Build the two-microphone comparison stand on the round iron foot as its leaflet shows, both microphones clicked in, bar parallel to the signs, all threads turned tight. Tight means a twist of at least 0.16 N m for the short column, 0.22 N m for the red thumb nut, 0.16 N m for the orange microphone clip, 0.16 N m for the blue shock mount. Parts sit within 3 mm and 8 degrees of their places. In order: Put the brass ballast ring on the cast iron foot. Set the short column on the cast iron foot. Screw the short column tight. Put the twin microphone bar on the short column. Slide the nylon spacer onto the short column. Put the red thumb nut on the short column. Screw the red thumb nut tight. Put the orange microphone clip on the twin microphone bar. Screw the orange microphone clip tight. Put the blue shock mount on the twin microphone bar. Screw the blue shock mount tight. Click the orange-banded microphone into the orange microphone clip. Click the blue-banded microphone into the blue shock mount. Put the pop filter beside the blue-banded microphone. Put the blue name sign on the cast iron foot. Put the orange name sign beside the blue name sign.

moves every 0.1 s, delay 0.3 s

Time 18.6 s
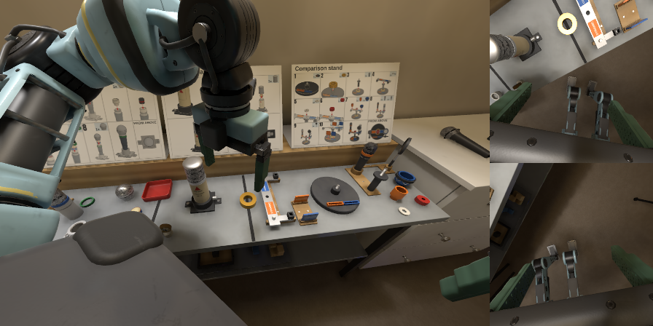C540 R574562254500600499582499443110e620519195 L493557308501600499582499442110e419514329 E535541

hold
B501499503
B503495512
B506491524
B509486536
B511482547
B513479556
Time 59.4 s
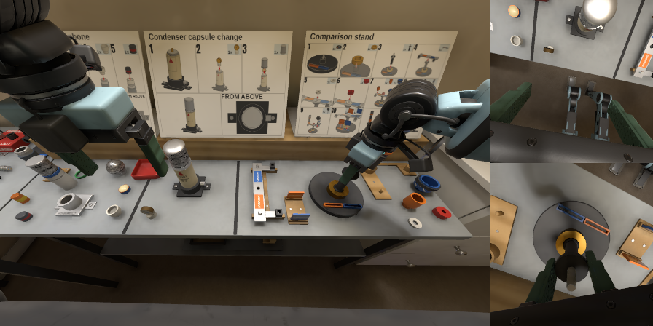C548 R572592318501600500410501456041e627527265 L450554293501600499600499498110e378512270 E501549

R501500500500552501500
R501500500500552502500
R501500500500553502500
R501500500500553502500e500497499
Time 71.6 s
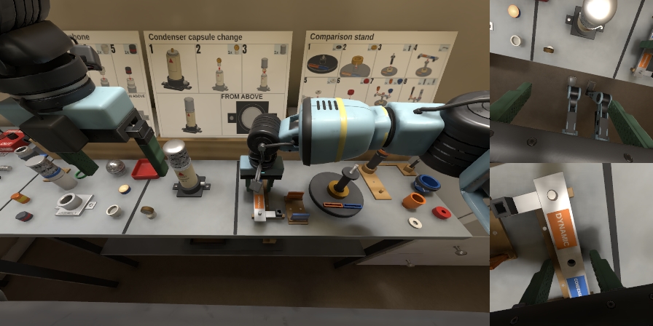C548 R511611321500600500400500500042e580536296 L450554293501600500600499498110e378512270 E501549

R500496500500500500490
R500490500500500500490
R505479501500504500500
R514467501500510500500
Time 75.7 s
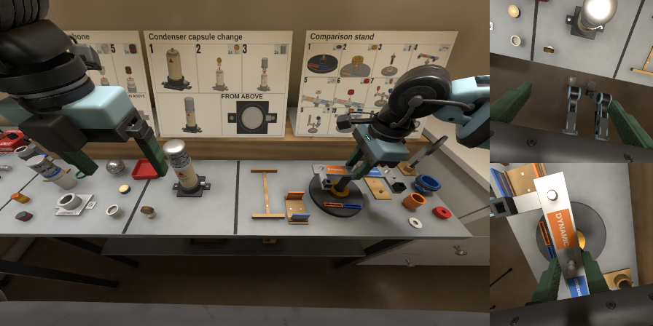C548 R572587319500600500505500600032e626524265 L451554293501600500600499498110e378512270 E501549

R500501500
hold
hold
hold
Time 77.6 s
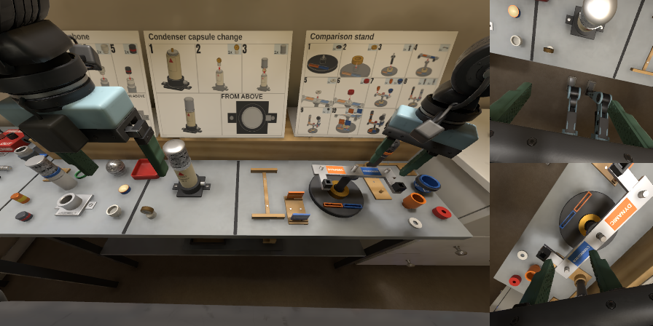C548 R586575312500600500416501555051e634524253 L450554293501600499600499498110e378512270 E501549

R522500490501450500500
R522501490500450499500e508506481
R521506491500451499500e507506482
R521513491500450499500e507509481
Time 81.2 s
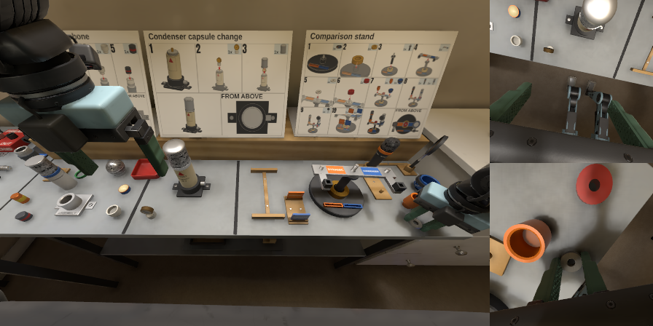C548 R620616294500600500569500428029e645542224 L450554293501600500600499498110e378512270 E501549

R487468492500496500500
R475460486500492500500
R460457479499489500500
R450456484499486499500
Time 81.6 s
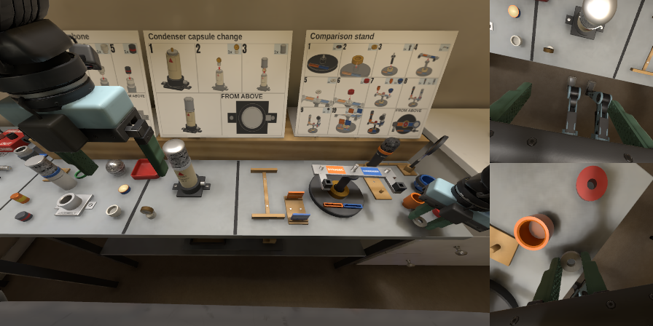C548 R618607292500600500571500430029e645541221 L450554293501600499600499498110e378512269 E501549

R446455496499484500500e496483532 Le500500500
R445459513499484500500e491475550
R444464527499484500500e482468563
R448475541499485500500e474471567
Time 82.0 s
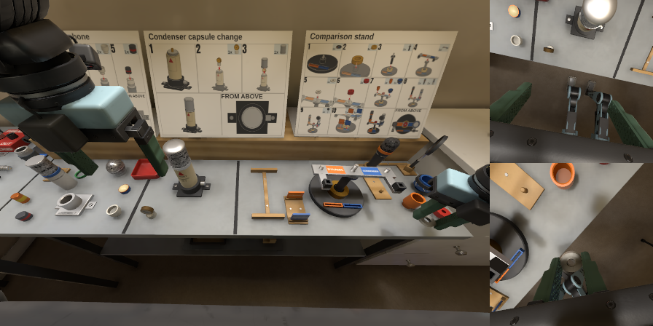C548 R600590287501600501582500443029e645540223 L450554293501600500600499498110e378512270 E501549

R457486556500487501500e467477564
R469497557500491501500e468484552
R485505546501496500500
R495506530
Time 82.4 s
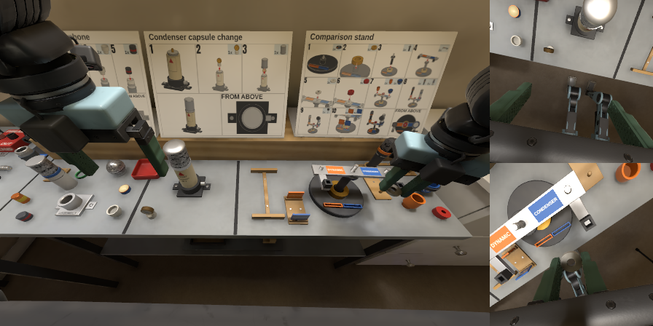C548 R578577302501600500593499463029e637528248 L451554293501600500600499498110e378512270 E501549

R500503513
hold
hold
hold
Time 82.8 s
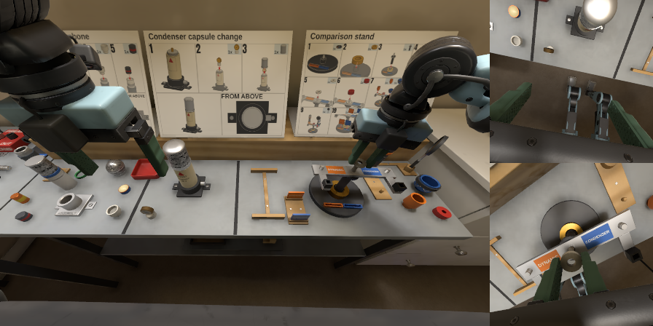C548 R572578318501600500595499468029e626524265 L450554293501600499600499498110e378512270 E501549

R501503500
R502506500
R502507499
R501508499
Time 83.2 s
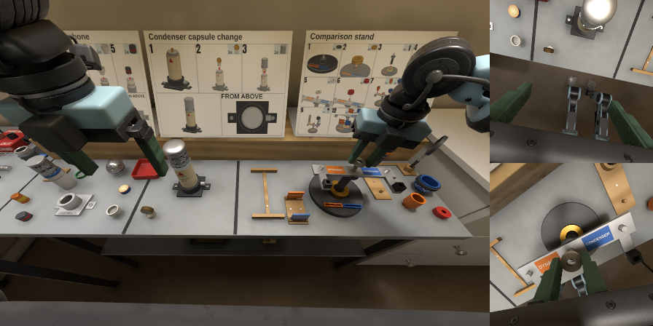C548 R572578319501600500595499468029e626524265 L451554293501600500600499498110e378512270 E501549

R500509500
R500513500
R501514500
R501510500
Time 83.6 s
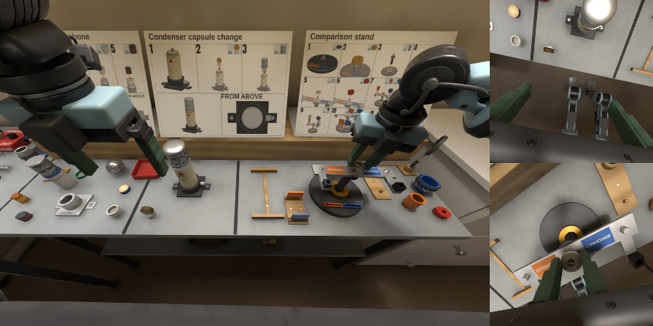C548 R572581319501600500595499468029e627526265 L451554293501600500600499498110e378512270 E501549

R501506500
R501503500500499500500
hold
hold
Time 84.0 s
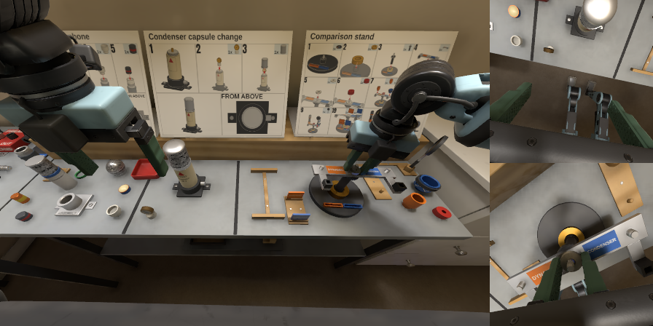C548 R572585319501600500595500468029e627527265 L451554293501600500600499498110e378512270 E501549

R501502500500500500511
hold
hold
hold
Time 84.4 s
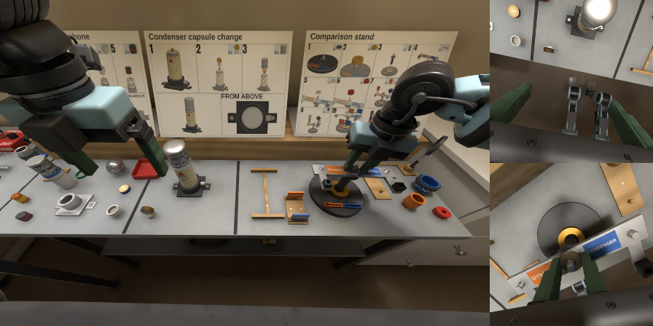C548 R573585319500600500595500469037e627528265 L451554293501600500600499498110e378512270 E501549

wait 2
R500495500
R501487500
R504473500500502500500
R510463498500504500515e502484492
R526458494500507500500
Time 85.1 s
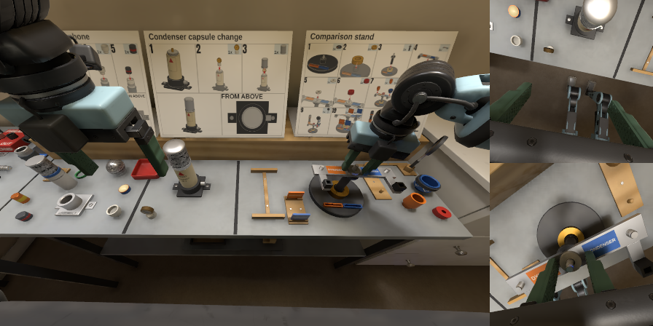C548 R573584318500600500595500469040e627527264 L450554293501600499600499498110e378512270 E501549

R541463490500512500500
R553480488500515500500
R558500487500517500500
R560522487499518500500
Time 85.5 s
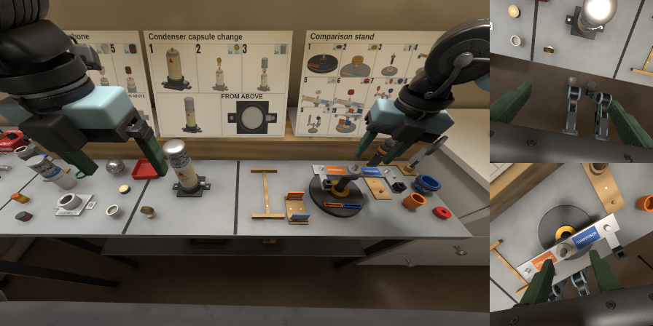C548 R578570317500600500593500463055e629522260 L451554293501600499600499498110e378512270 E501549

R560538487499518500500
R559544488500517500500
R559544487500517499500
R559544487500518499500
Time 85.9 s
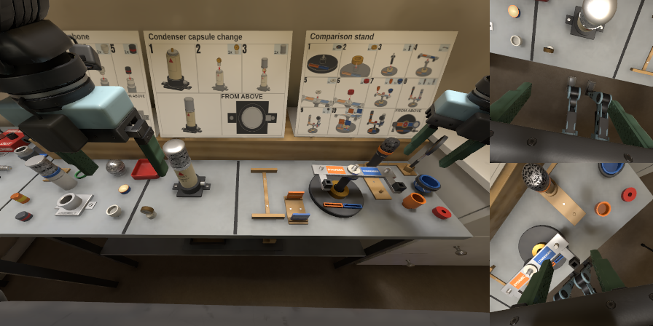C548 R606572311500600500579500438055e640531241 L450554293501600500600499498110e378512270 E501549

R557544488501517500500
R548543490501514500500
R536541492500511499500
R520532496500506499500
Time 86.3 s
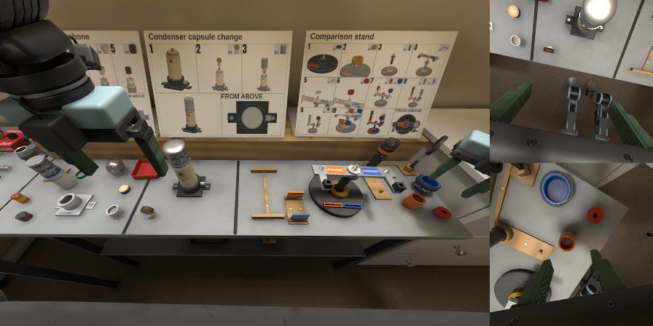C548 R629589305500600499562500421055e643537231 L450554293501600500600499498110e378512270 E501549

R507520499
R500509501
R499503501
hold
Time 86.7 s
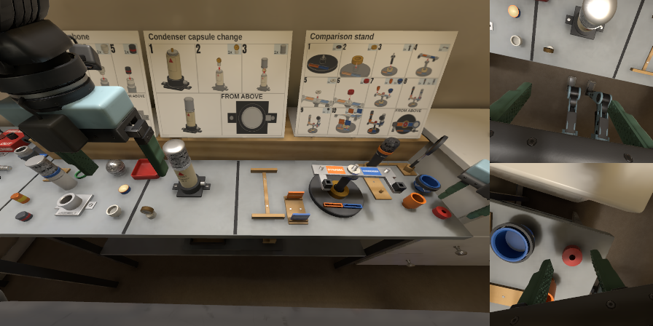C548 R645607301500600500548500412055e644541226 L450554293501600500600499498110e377512270 E501549

hold
R496500498
R492502496
R493509497
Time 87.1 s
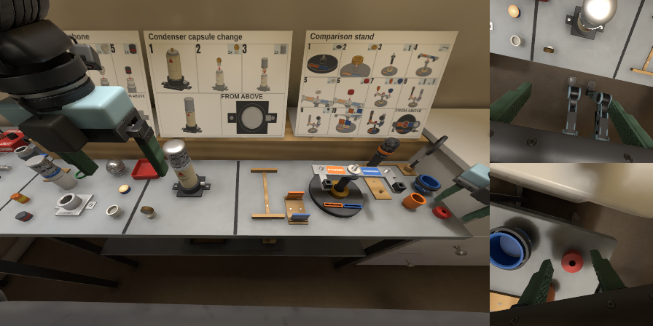C548 R645609302501600500548500412055e644541226 L450554293501600500600499498110e378512270 E501549

R497515499
R499515500
R500511500
R500506500
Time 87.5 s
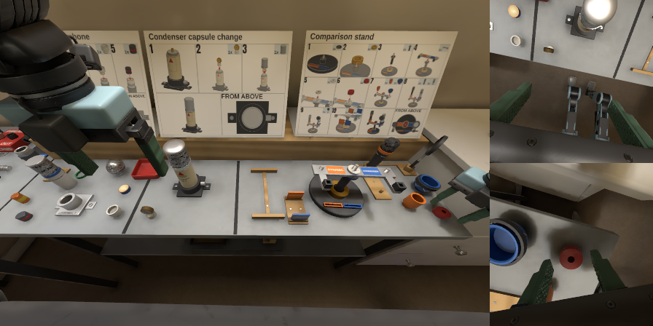C548 R643612300501600500548500412055e644542226 L451554293501600500600499498110e378512270 E501549

hold
hold
R500500500500500500460
R500500500500500500460
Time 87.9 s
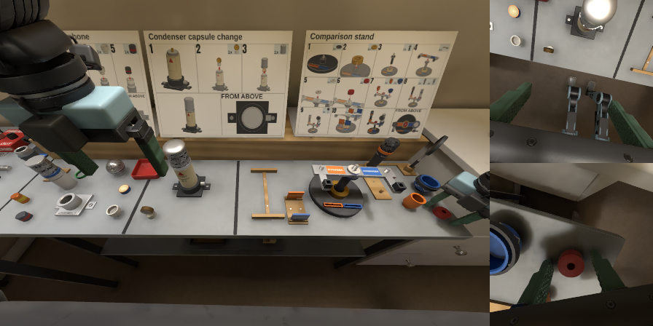C548 R643615300501600500548500412055e644542226 L450554293501600500600499498110e378512270 E501549

R500500500500500500460
R500500500500500500467
R500499500
R500493500
R499485500
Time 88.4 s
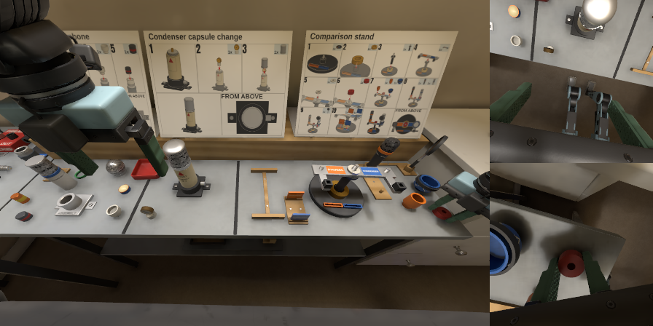C548 R643615300501600500548500412032e644542226 L450554293501600500600499498110e378512270 E501549

R496473500500498500500
R489463499500494500500
R473458498500485500500
R457456498500476500500
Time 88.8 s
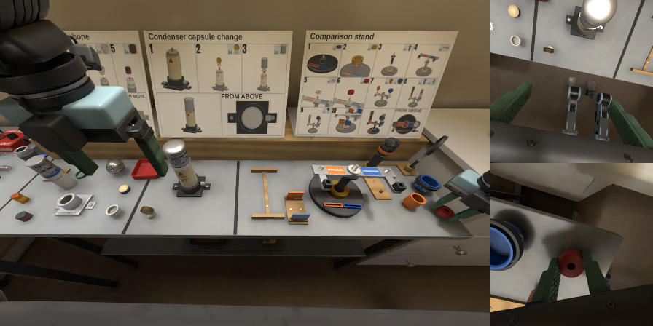C548 R642611300501600500549500413032e644541225 L450554293501600499600499498110e378512270 E501549

R446455498499470500500
R440456498499467500500
R438461498499466500500
R438469499499466500500e493484529 Le500500500
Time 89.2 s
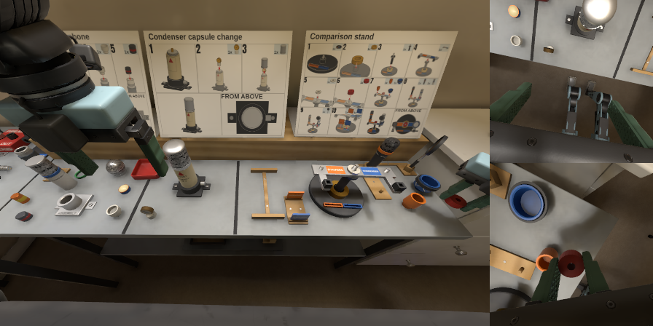C548 R631594300501600501566500425032e644540224 L450554293501600499600499498110e378512270 E501549

R438481506500466500500
R438490515500465500500
R440498530499467500500
R445501541500470500500e469488559
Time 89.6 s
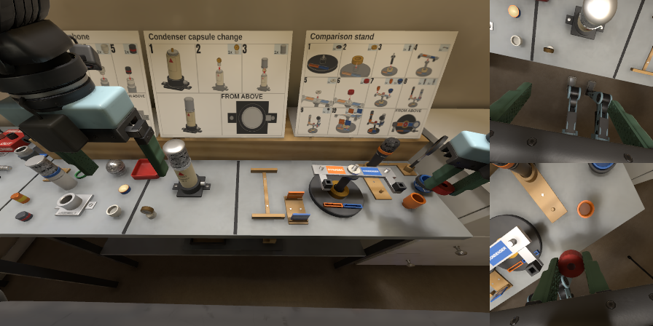C548 R605577300501600500594499466032e643535234 L450554293501600499600499498110e378512270 E501549

R458505536500477501500e472492545
R473507525501485501500e480495528
R489505512501493500500e491499512
hold
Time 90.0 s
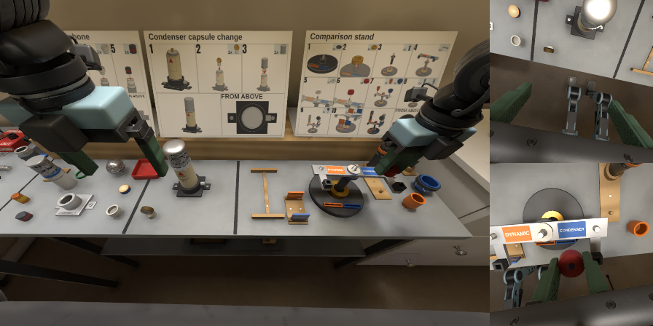C548 R580575312501600500599499516032e632529257 L450554293501600499600499498110e378512270 E501549

R500500500
hold
R500501500
R500503500
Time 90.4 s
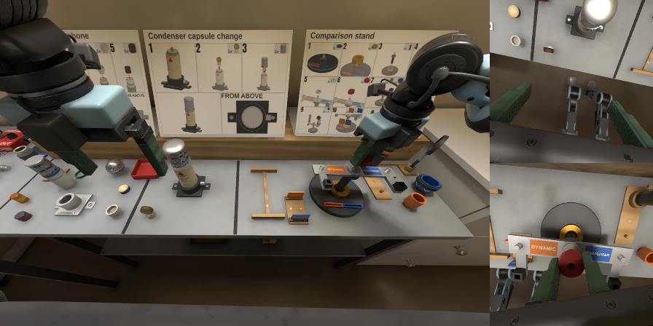C548 R572577318501600501596499530032e627527265 L450554293501600499600499498110e378512270 E501549

R500505500
R500507500
R500508500
R500509500
